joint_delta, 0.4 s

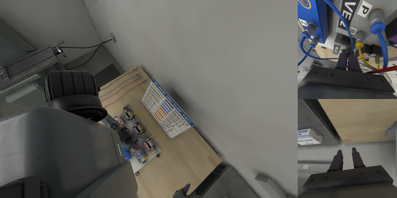R joints -49 22 -5 130 7 -38 4, 300 -276 215, 68 1 -73, -18 97 -16, 31. L joints -29 37 -55 106 0 -24 -3, 78 36 71, 20 -57 -80, 91 42 -6, 13. Torso joints 737. Base. Head 68 69. Camera 181 52 964, 14 34 -93, 93 -37 0

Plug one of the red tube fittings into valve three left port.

R499500500501500499500500 L498502500504501498499488 B500500500 E500500
